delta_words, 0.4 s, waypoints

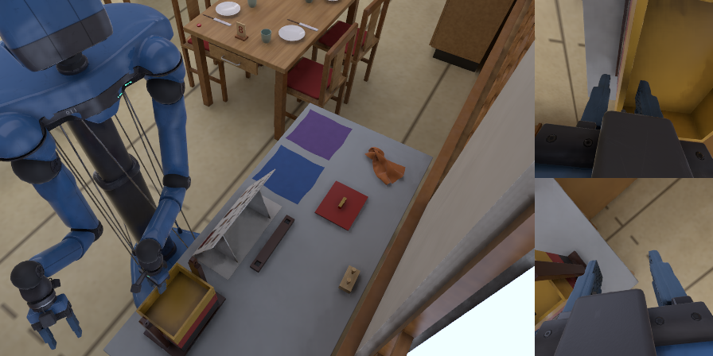R -580 1161 261, 26 81 -52, -90 0 -45, 61. L -386 1314 467, -8 99 -14, 82 -1 -57, 34. Base. Camera 1531, 0 82 58, 100 0 0

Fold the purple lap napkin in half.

R right 0 L right 8 up 27 away 13 cw 11 tipright 5 open 8 B500500500
